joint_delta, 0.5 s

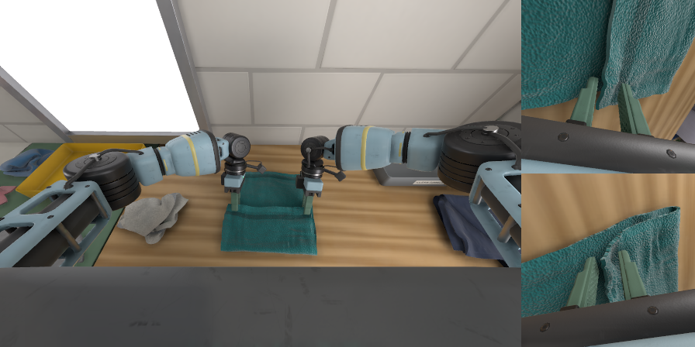R joints 104 25 -116 80 -63 79 -39, 426 -155 834, -51 5 -86, -86 7 51, 26. L joints 90 14 -93 68 99 -96 -41, 440 86 832, -51 5 -86, -86 8 51, 26. Torso joints 463. Base. Head 0 52. Camera 153 0 1373, 62 0 -79, 0 -100 0

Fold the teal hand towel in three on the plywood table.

R556519468580373380581503 L533536484591392610554501 B500500500
